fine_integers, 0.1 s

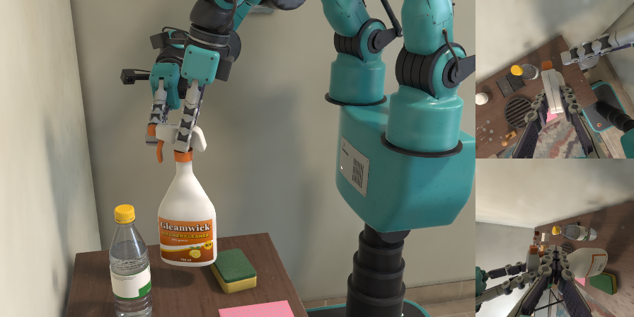R 611 236 282, 26 87 -43, -12 -41 -90, 0. L 560 300 301, 25 -7 -97, -29 -96 0, 23. Camera 631 1130 616, -18 -90 -39, -98 19 0
61095,23558,28230,-19962,2924,-1848,0,55956,30016,30109,30452,-4559,4004,2306

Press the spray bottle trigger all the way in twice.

61120,23646,28287,-19935,2930,-1864,0,55793,30075,30396,30444,-4556,4033,0
